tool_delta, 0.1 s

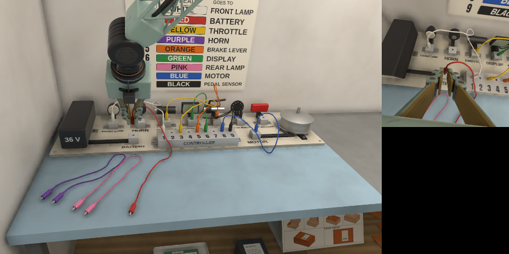R -173 441 835, -9 86 50, 99 2 14, 11. Base. Camera 1414, 3 49 87, 100 -6 0

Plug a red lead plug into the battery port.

R488500522500508498489 B500500500
